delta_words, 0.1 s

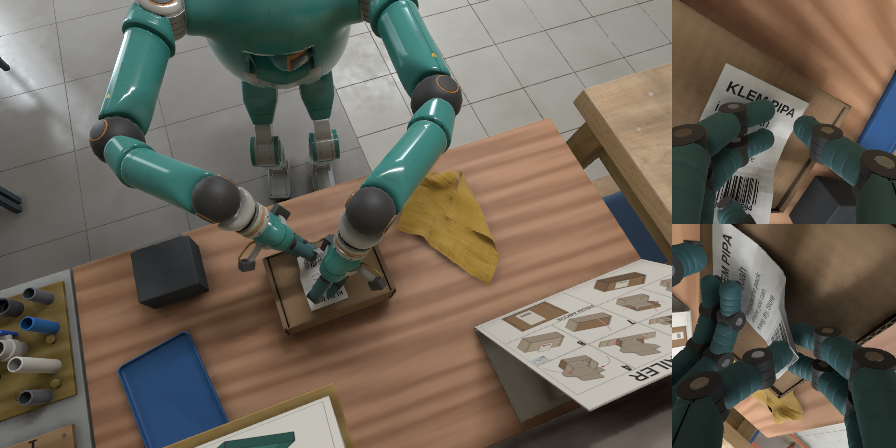R -41 749 224, 57 81 -13, -64 54 55, 0, tips 0 -2 143, 12 12 149, -12 9 147. L -16 750 152, -31 90 -32, -58 -44 -69, 13, tips 0 16 146, 12 -15 147, -12 -14 147. Base. Camera 1646, 1 93 36, 100 -1 0

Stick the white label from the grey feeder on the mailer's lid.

R down 1 away 1 tipaway 0t500504498i500495498m500492496 L up 1t500500500i500500500m500499500 B500500500
